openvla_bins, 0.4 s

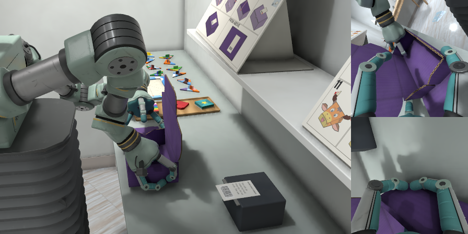R -22 173 1020, 59 70 41, -75 27 61, 10, tips 0 -12 133, 11 4 131, -13 9 132. L -97 38 1148, 16 72 -67, -88 41 23, 132, tips 0 80 147, 45 -26 151, -78 -46 140. Base. Camera 1386, 1 -90 -44

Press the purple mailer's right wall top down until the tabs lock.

128 128 128 128 128 128 13 128 128 128 128 128 128 128 128 128 128 128 128 128 128 128 223 128 133 127 134 124 128 122 124 127 128 128 128
